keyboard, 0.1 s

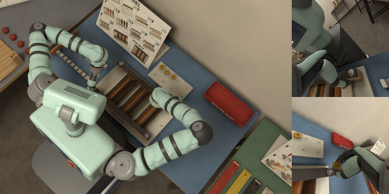R 215 1360 424, 0 100 0, 99 0 14, 20, tips 13 23 104, 20 56 105, 6 55 105. L -197 1364 512, 0 100 0, 27 0 96, 20, tips 14 -17 91, 14 -62 92, 5 -36 62. Base. Camera 2305, 5 95 32, 100 -5 0

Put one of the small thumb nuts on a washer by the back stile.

R> a1 f4 s2 x15
